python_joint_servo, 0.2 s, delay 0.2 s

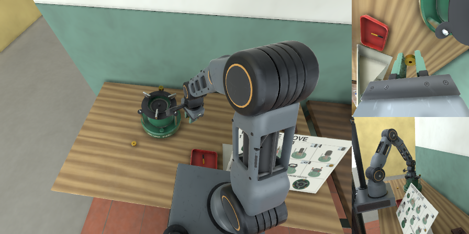R joints -27 24 122 -1 34 -103, 397 170 195, 0 -1 -100, 76 65 -1, 23. Torso joints 587. Base. Head 9 58. Camera 8 177 820, 52 8 -85, 16 -99 0
arm.servo_j([-0.470, 0.421, 2.127, -0.010, 0.600, -1.796])
arm.gripper.move(0.023)
torso.move(0.587)
base.move(0.000, 0.000, 0.000)
head.move(0.160, 1.019)

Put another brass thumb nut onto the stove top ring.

arm.servo_j([-0.570, 0.466, 1.953, -0.003, 0.732, -2.521])
arm.gripper.move(0.000)
